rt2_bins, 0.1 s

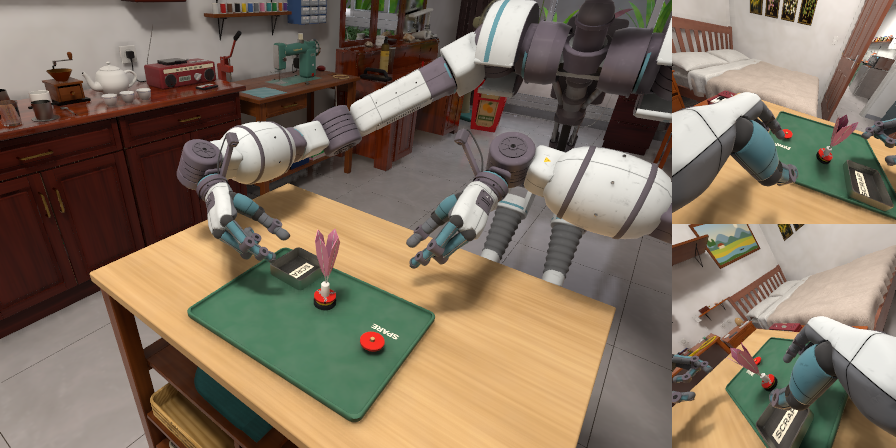R 815 -380 106, -31 81 -50, 94 35 -1, 37, tips 22 17 153, 22 95 155, 8 54 93. L 700 -134 126, 37 -58 -73, -88 -46 -8, 35, tips 21 -19 153, 22 -94 155, 9 -54 92. Camera 1335 80 548, -74 -46 -50, -54 84 3

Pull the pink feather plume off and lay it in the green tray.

0 131 133 123 128 128 128 179 129 128 128 128 128 128 128 128 128 136 117 118 116 125 135 180 128 130 128 129 127 128 128 128 128
